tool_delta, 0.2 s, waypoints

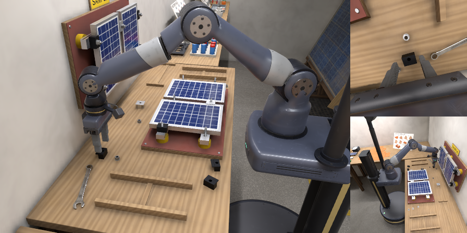R -237 552 738, 0 100 0, -17 0 -99, 50. Base. Camera 604, 0 52 86, 100 -1 0

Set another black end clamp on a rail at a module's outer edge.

R502500525500500501500 B500500500
